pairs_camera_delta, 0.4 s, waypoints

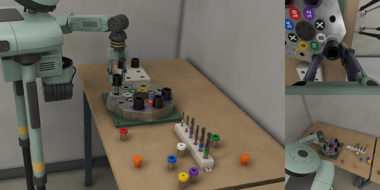R -113 -77 1594, -5 89 45, -96 8 -28, 43. Base. Camera 787, 5 -89 -44

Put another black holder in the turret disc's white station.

position x=+1 y=+13 z=+5 rotation rx=-0.1 ry=+0.6 rz=+0.6 grip=-9 | base forward=+0 left=-1 turn_left=+0.0
